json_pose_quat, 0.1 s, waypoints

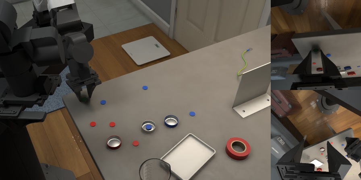R 314 -133 167, 9 3 -100, -29 96 1, 75. L 314 108 15, 31 -23 -92, 60 80 0, 30. Camera 747 -459 694, -30 66 -68, 91 41 0
{"right": {"position": [0.314, -0.133, 0.167], "rotation": [0.045, -0.146, 0.988, 0.010], "gripper": 0.075}, "left": {"position": [0.314, 0.108, 0.015], "rotation": [0.186, 0.312, 0.930, -0.060], "gripper": 0.030}}

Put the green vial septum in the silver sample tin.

{"right": {"rotation": [0.045, -0.139, 0.989, 0.009]}, "left": {"position": [0.313, 0.109, 0.014], "rotation": [0.187, 0.312, 0.930, -0.061]}}
